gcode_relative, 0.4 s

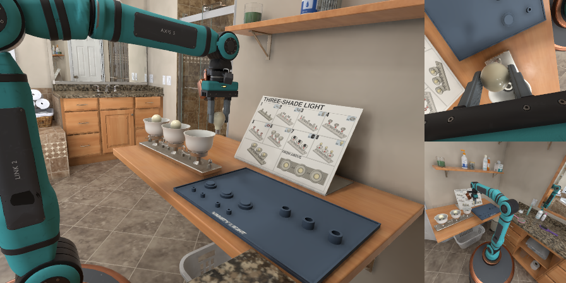R 541 167 1007, 1 0 -100, -98 -22 0, 43. Base. Camera 299 -630 1156, 26 93 -26, 96 -26 5

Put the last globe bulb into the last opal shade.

G91 G1 X-26.8 Y67.5 Z-4.2 A0.0 B0.0 C12.9 S32.9
